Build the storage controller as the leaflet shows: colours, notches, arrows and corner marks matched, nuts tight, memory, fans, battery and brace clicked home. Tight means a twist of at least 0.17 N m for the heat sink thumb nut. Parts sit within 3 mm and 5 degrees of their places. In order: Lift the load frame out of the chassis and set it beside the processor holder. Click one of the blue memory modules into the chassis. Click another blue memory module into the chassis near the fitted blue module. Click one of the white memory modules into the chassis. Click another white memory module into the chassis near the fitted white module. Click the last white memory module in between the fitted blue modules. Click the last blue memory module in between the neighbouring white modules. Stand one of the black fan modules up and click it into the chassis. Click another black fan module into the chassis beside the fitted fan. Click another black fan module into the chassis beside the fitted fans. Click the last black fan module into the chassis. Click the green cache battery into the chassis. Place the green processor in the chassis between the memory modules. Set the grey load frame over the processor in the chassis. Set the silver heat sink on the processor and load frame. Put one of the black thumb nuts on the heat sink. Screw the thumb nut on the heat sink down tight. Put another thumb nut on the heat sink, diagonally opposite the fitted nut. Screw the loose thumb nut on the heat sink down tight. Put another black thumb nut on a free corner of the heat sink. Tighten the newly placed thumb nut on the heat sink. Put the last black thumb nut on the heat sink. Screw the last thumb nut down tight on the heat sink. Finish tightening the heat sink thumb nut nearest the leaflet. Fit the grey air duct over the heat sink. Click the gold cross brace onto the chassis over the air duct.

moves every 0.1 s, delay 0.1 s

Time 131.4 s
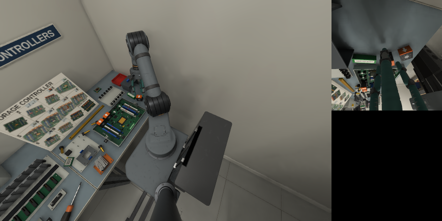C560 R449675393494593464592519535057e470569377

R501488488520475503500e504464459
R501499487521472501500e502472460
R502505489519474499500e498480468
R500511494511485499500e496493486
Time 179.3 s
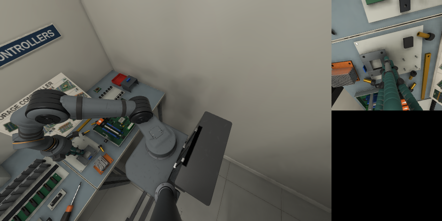C560 R367682280499600501400499499006e413573294

hold
hold
hold
hold
R500493500
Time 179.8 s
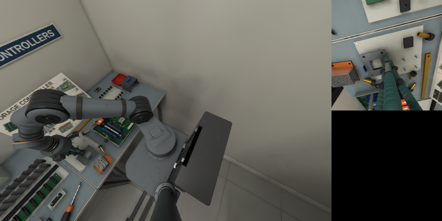C560 R367682280499600501400499499005e413573294

R500485500
R501473501
R504463504
R509460512
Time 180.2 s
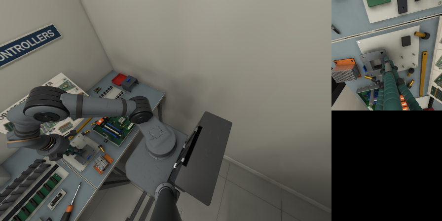C560 R368676280499600501400499499005e415569295

R515465521
R524477534
R531488544
R534495548e531488531
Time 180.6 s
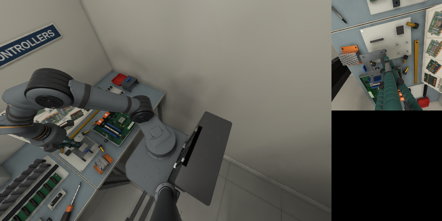C560 R374661290498600501400498499005e425559302

R535498549
R536500549
R535500549499500498500
R535500549
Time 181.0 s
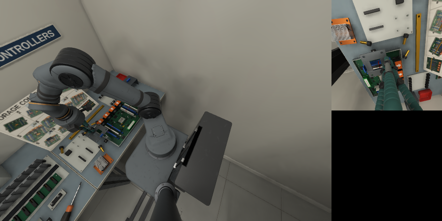C560 R389660311498600501400498499005e439553315

R535500549
R533505546
R530512541
R519524528
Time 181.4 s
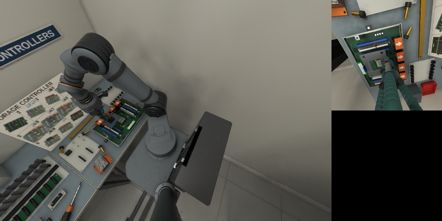C560 R406662335500600500400500499005e452551329

R509532514
R503529505
R501518500
R500508499
